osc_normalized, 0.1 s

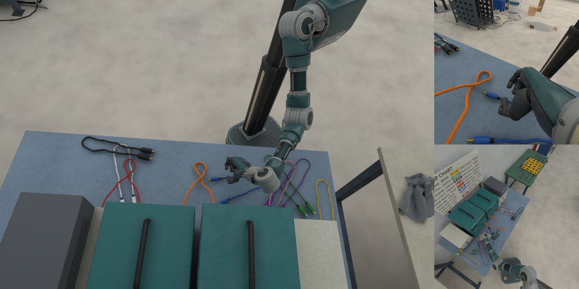R 282 -560 57, -20 -46 -87, -91 42 -1, 13, tips 18 27 107, 18 67 108, 6 43 74, -10 40 66, -21 39 60. Base. Camera 597 -904 1108, -37 32 -87, 54 84 8

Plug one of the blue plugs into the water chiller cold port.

[-0.010, -0.015, -0.037, 0.000, 0.000, 0.000, 0.71, 0.000, 0.000, 0.000, 0.000, 0.000, 0.000, 0.000, 0.000, 0.000, 0.000, 0.000, 0.000, 0.000, 0.000, 0.000, 0.000, 0.000, 0.000]
